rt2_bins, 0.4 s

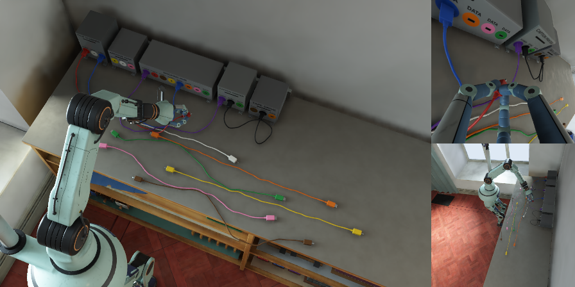R 599 -123 905, 54 -54 -64, -46 -83 32, 5, tips 0 -14 146, 1 0 139, -13 11 147. Base. Camera -202 -557 2512, 41 15 -90, 36 -93 0

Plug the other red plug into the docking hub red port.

0 147 186 131 130 120 186 235 128 129 126 127 127 126 129 127 126 128 128 128
